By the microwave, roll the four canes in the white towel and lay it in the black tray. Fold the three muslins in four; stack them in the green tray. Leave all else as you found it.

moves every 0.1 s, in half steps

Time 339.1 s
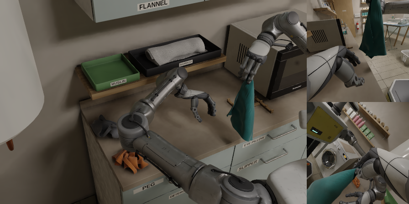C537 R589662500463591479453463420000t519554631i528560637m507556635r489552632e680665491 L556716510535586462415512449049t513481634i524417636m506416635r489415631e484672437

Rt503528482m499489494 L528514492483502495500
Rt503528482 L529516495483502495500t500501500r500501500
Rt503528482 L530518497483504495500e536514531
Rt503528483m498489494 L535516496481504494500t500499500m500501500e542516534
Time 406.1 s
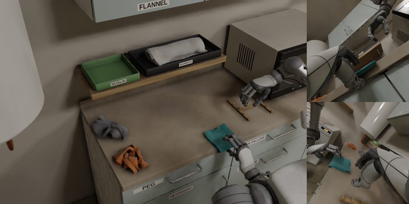C537 R610717532464593489411463473044t514521635i525581635m507581636r488582632e699702481 L583746497450524583512597480054t513484634i525414635m507414636r488413631e547767391

hold
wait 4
R494498498 L496498499
hold
hold
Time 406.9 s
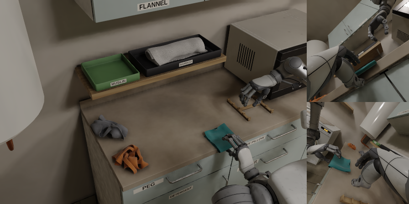C537 R609717533464593489411463473044t514521635i525581635m507581636r488582632e699702481 L582746497450524583512597480054t513484634i525414635m507414636r488413631e546767391

hold
L499500497t500499500i500501500m500502500r500501500
Lm500501500r500504500
Lt500494499i499504499m500502499
L499498497t500498500i500502500m500502500r500502500
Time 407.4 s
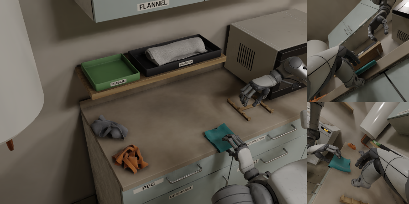C537 R609717533464593489411463473044t514521635i525581635m507581636r488582632e699702481 L582746497450524583512597480051t513483634i525415635m507415636r489416631e546767391

Lt500496500i500502500m500503500r500503500
L499498496t500492499i500504500m500504499r500503500
Lt501488498i499507499m500505499r500506500
L499498496t500494500i500503500m500502500
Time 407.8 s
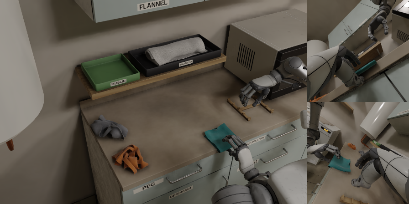C537 R609717533464593489411463473044t514521635i525581635m507581636r488582632e699702481 L583746497450524583512597480040t514476633i525420635m507420635r489419631e546767390

L499498496t500495500i500503500m500503500r500506500
L499498496t500496500i500503500m500503500
Lt500494499i500505500m500505500r500504500
Lt500493498i500506499m500505499r500504500
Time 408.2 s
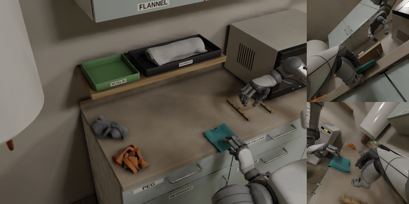C537 R609717533464593489411463473044t514521635i525581635m507581636r488582632e699702481 L583746496450524583512597480030t515470633i524425635m507423635r489425631e546767390

Lt499504501i500498501m500500501r500501500
Lt499504502i500500501m500501501r500499500
L499498497t499500500i500501500m500500501r500502500
Lt500501501i500501500r500501500
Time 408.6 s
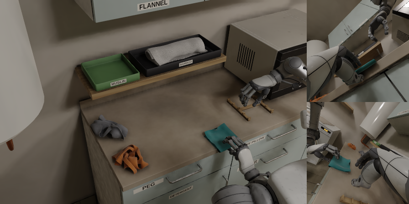C537 R609717533464593489411463473044t514521635i525581635m507581636r488582632e699702481 L583746496450524583512597480028t515470634i525427635m507426636r489427631e546767390

L499498496t500498500i500503500m500503500r500502500
Lt500497500i500502500m500502500r500503500
Lt500499500i500501500r500501500
Li500501500m500501500r500499500
Lt500501500m500502499r500501500
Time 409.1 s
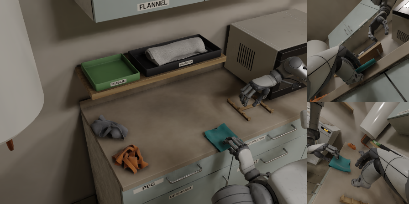C537 R609717533464593489411463473044t514521635i525581635m507581636r488582632e699702481 L583746496450524583512597480025t515469634i525428635m507428636r489429631e546767390

L499500497i501500500m500501500r500502500
Lt500495499i500503499m500502499r500505500
L501502496t500498500i500502500m500502500r500502500
Lt501497500i500504500m500505500r500503500
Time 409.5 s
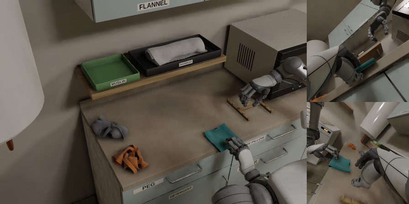C537 R609717533464593489411463473044t514521635i525581635m507581636r488582632e699702481 L583746496450524583512597480020t516467634i525431635m507430635r489433631e547767390

L499500496t500498501r500503500
L499500496t500497500i500504500m500505500r500504500
Lt501497500i500504500m500505500r500504500
L499500497t501496500i500504500m500505500
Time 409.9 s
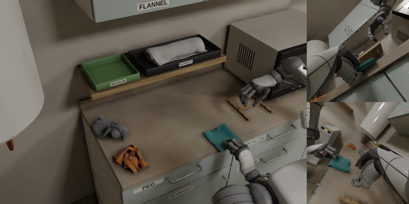C537 R609717533464593489411463473044t514521635i525581635m507581636r488582632e699702481 L583747496450524583512597480013t516465634i525435635m507436635r489437631e547767390

L499500497i500504500
Lt500498500i500501500m500501500r500501500
Lt500494498i499504499m500502499r500504500
Lt501488496i499507498m500505498r500506500
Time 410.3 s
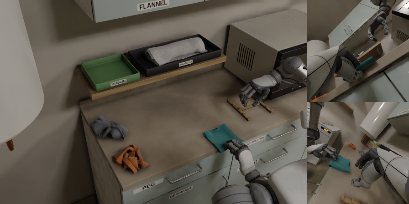C537 R609717533464593489411463473044t514521635i525581635m507581636r488582632e699702481 L583747495450524583512597480005t517460634i525439635m507439635r489440632e547767389

Lt501484495i499509497m500506498
Lt501487495i499508497
Lt501487495m499505498
Lt501487495i498508497r500503499
Lt501488496
Lt501488496
Lt501488496
Lt501488495m500506498
Lt501488495
Lt501488495
Lt501488496
Lt501487496
Lt501487496
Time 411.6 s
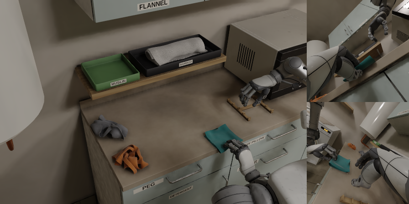C537 R609717533464593489411463473044t514521635i525581635m507581636r488582632e699702481 L583747495450523583512597480001t517457633i524440635m506440636r488442632e547767390

L499498497498500499500t501487495i499509497r500503499
L498496499t501487495
L498490499497500497500t501487495
L498482499495500496500t501487495r500503499
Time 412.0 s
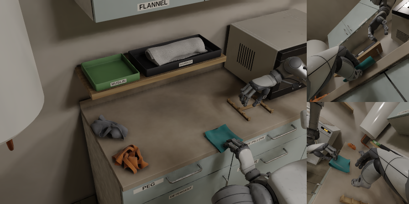C537 R609717533464593489411463473044t514521635i525581635m507581636r488582632e699702481 L583745496450526583513597478000t517457633i524440635m506440635r488444632e547767389

L496476499493500496500t501487495
L496472501493502496500t501487495i499509497
L496468501492500493500t501487495m500506498
L496466501492500493500t501487495
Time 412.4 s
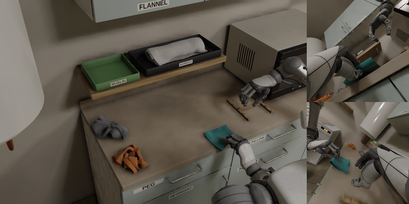C537 R609717533464593489411463473044t514521635i525581635m507581636r488582632e699702481 L583740496452533581517595472000t517457633i525440635m507441636r488445631e549768389

L496466501493500496500t501487495r500501500
L494468500493500496500t501486495
L491466501493500496500t501486495i498509497
L489464503493500496500t501486495r500501500
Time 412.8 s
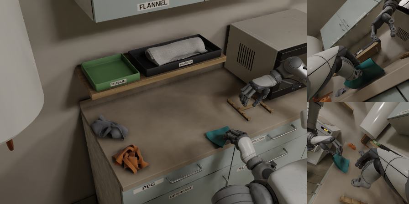C537 R609717533464593489411463473044t514521635i525581635m507581636r488582632e699702481 L581734497453539579519592467000t517457633i524441635m507441636r488445632e552768389

L480462504495500496500t501486495m499506497
L475458505495500496500t501485494e491494522
L470454503493502496500t501485494i499509496r500501500e474490536
L465450504493502496500t501485494e465486543
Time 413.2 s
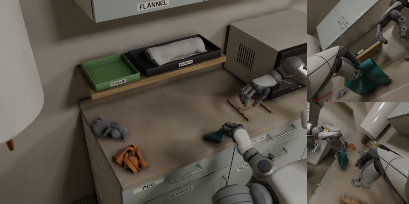C537 R609717533464593489411463473044t514521635i525581635m507581636r488582632e699702481 L576725498455544578522590462000t517457633i524441635m506441635r488446632e551767393

L463452505493502496500t501485495e462484547
L463452505493502496500t501485495e461480549
L463454505493502496500t501485495e459478550
L465456504495500496500t501485495e457474549
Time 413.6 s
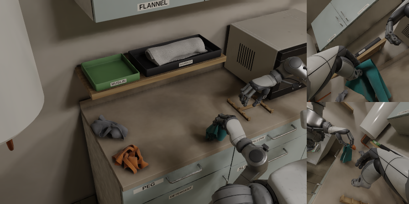C537 R609717533464593489411463473044t514521635i525581635m507581636r488582632e699702481 L570717499458549576524587457000t517457634i525441635m506441636r488446632e542763402

L470464503494500498500t501486495e456474547
L472468502494500498500t501486494e457472543
L479476502t501485494e464476535
L485482500499500497500t501485494e471482524
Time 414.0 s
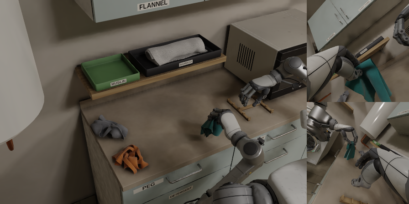C537 R609717533464593489411463473044t514521635i525581635m507581636r488582632e699702481 L564711501459552574525585454000t517457633i525441635m506441636r488446632e534758410

L492490498t501485495e482490515
L497496497500500500500t501485495
L499498497t501485495
Lt501485494
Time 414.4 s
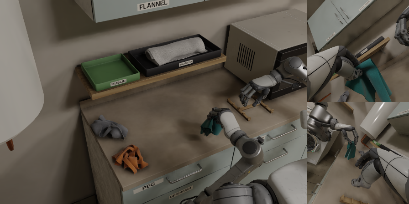C537 R609717533464593489411463473044t514521635i525581635m507581636r488582632e699702481 L563710500459553574525585454000t517457634i525440635m506441636r488446632e531756412

Lt501485494
Lt501486494
Lt501486494
Lt501485495
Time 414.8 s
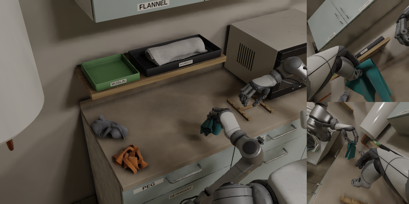C537 R609717533464593489411463473044t514521635i525581635m507581636r488582632e699702481 L563710500459553574525585454000t517457633i525441635m506441635r488446632e532756412

Lt501485495
Lt501485495
Lt501485495
Lt501485494
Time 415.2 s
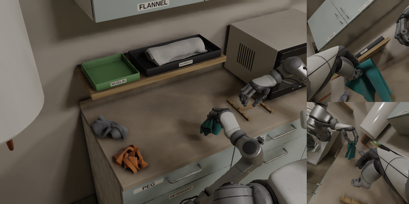C537 R609717533464593489411463473044t514521635i525581635m507581636r488582632e699702481 L563710500459553574525585454000t517457634i525440635m506441636r488446632e532756412

Lt501485494
Lt501485494
Lt501486494
L497498497t501486495
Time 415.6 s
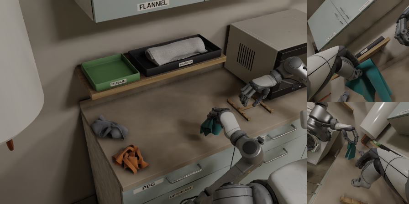C537 R609717533464593489411463473044t514521635i525581635m507581636r488582632e699702481 L563710500459553574525585454000t517457633i525441635m506441636r488446632e532756412

L494494498498500499500t501485495
L490490499t501485495
L483486501497502497500t501485495
L477482501493502496500t501485494
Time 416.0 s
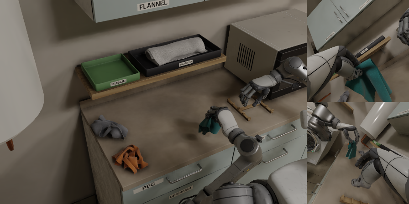C537 R609717533464593489411463473044t514521635i525581635m507581636r488582632e699702481 L562709501460554574525584452000t517457634i525440635m506441636r488446632e531756413

L470478501493500496500t501485494
L465474504491500495500t501485494
L461470504489500494500t501486494
L456466505489502494500t501486494
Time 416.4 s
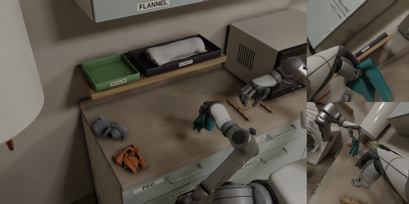C537 R609717533464593489411463473044t514521635i525581635m507581636r488582632e699702481 L554703502463562569529579445000t517457633i525441635m506441636r488446632e530754416

L455464504489502494500t501485495e483476528
L450462505487500494500t501485495e481472532
L448460506487500494500t501485495e483470534
L448458506487500494500t501485495e482468536
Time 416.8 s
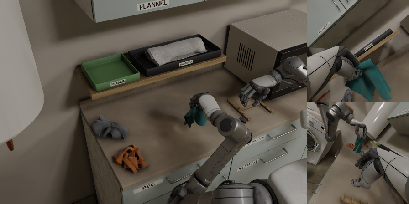C537 R609717533464593489411463473044t514521635i525581635m507581636r488582632e699702481 L544696504467569564531572438000t517457634i525440635m506441636r488446632e527748422

L446458506487500494500t501485494
L445458508487500494500t501485494
L445458508487502494500t501485494
L445458508489502494500t501485494
